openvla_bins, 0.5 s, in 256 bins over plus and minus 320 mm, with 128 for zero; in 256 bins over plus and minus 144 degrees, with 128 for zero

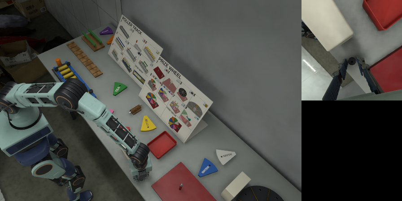R -48 377 1207, -1 59 81, 96 -22 18, 34. Base. Camera 1223, 1 -59 -80

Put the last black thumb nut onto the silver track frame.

128 128 128 128 128 128 30 128 128 128
